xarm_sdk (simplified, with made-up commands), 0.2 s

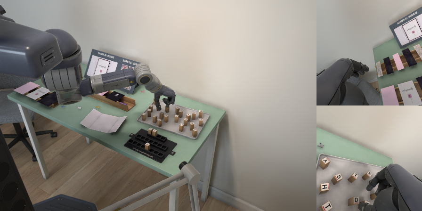R 492 -398 76, 0 0 -100, 77 -63 -1, 15, tips 15 26 124, 15 68 125, 6 43 74, -10 40 66, -21 39 60. L 455 330 321, 0 0 -100, -100 0 0, 96, tips 15 12 123, 21 -106 124, 4 -106 125, -13 -107 122, -28 -104 102. Base. Camera -504 -684 801, 78 25 -57, 30 -95 0
right.set_servo_cartesian([491.8, -398.4, 76.0, -179.7, 0.0, 50.8])
right.set_gripper_position(129)
right.move_thumb(15.4, 25.8, 124.4)
right.move_index(15.2, 67.5, 125.3)
right.move_middle(6.4, 43.2, 74.3)
right.move_ring(-9.8, 39.9, 66.0)
right.move_little(-21.1, 38.9, 59.7)
left.set_servo_cartesian([454.9, 329.9, 320.9, 179.9, -0.1, -90.0])
left.set_gripper_position(850)
left.move_thumb(15.1, 12.0, 123.1)
left.move_index(21.1, -105.7, 124.2)
left.move_middle(4.0, -106.2, 125.3)
left.move_ring(-12.5, -106.9, 121.5)
left.move_little(-28.1, -104.4, 102.2)
base.move(0.0, 0.0, 0.0)

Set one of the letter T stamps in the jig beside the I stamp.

right.set_servo_cartesian([539.4, -398.9, 70.7, -180.3, -0.1, 46.3])
right.set_gripper_position(131)
right.move_thumb(15.5, 25.6, 124.5)
right.move_index(15.0, 67.2, 125.2)
right.move_middle(6.3, 43.1, 73.8)
right.move_ring(-9.9, 39.9, 65.8)
right.move_little(-20.8, 38.8, 59.8)
left.set_servo_cartesian([454.8, 330.0, 321.1, 179.9, -0.1, -90.0])
